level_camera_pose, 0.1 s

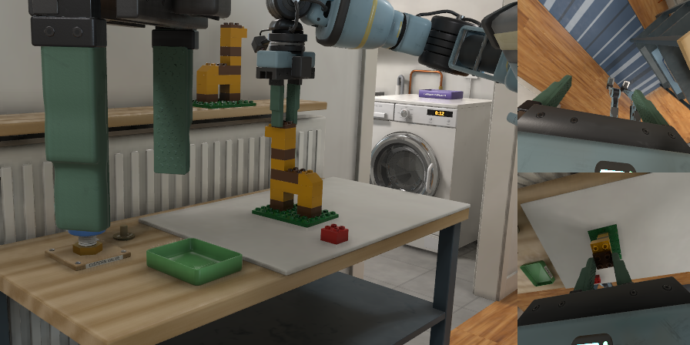R 50 121 1090, 0 100 0, 66 0 75, 31. L -61 62 299, 0 100 0, 16 0 99, 110. Base. Camera 1103, 1 20 98, 100 -3 0
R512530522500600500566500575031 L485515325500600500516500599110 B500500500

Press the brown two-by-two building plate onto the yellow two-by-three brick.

R512530522500600501566499575000
